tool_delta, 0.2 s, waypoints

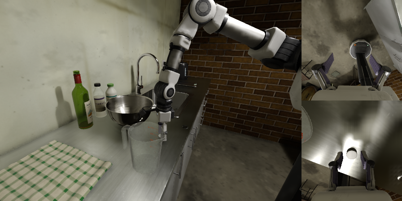R 60 384 539, 0 100 0, -12 0 99, 50. L 266 64 -59, 0 100 0, -38 0 92, 96. Camera 409, 1 37 93, 100 -2 0

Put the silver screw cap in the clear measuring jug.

R500499500500500500473 L500500500500500500500
